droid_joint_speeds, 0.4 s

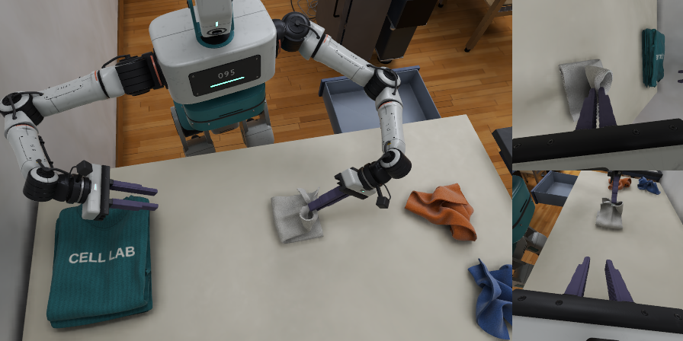R joints 131 92 -119 108 -43 78 -63, 384 -294 993, 14 75 -64, 98 -18 0, 32. L joints 67 45 -59 79 -65 80 20, 518 130 890, -7 -74 -67, -12 -66 74, 6. Torso joints 276. Base. Camera 830 -144 1871, -44 14 -89, 34 94 -2

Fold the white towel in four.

[0.00, 0.00, 0.00, 0.00, 0.00, 0.00, 0.00, 0.75, 0.15, -0.11, -0.07, 0.16, -0.15, -0.03, 0.32, 0.96, 0.000, 0.000, 0.000, 0.000]
